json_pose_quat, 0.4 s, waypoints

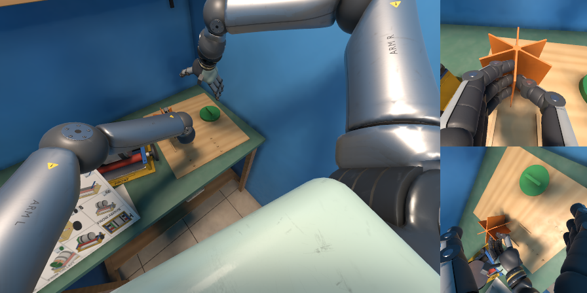R 693 -236 1132, 53 0 -85, -60 -71 -37, 126, tips 0 -86 139, 23 84 141, 0 84 141, -23 84 141. L 739 -63 947, 87 14 -47, 16 -99 0, 0, tips 0 9 144, 23 -6 146, 0 -6 146, -23 -6 147. Base. Head -27 54. Camera 122 -35 1520, 53 -27 -81, -45 -89 0
{"right": {"position": [0.693, -0.236, 1.132], "rotation": [0.106, -0.888, 0.369, -0.252], "gripper": 0.126, "thumb": [0.000, -0.086, 0.139], "index": [0.023, 0.084, 0.141], "middle": [0.000, 0.084, 0.141], "ring": [-0.023, 0.084, 0.141]}, "left": {"position": [0.739, -0.063, 0.947], "rotation": [0.041, -0.855, -0.068, -0.512], "gripper": 0.000, "thumb": [0.000, 0.009, 0.144], "index": [0.023, -0.006, 0.146], "middle": [0.000, -0.006, 0.146], "ring": [-0.023, -0.006, 0.147]}, "base": [0.000, 0.000, 0.000], "head": [-0.467, 0.937]}

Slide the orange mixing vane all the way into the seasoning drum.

{"right": {"index": [0.023, 0.084, 0.140], "ring": [-0.023, 0.085, 0.141]}, "left": {"position": [0.738, -0.064, 0.946], "rotation": [0.040, -0.855, -0.068, -0.513], "thumb": [0.000, -0.014, 0.131], "index": [0.023, 0.005, 0.140], "middle": [0.000, 0.007, 0.140], "ring": [-0.023, 0.009, 0.140]}}
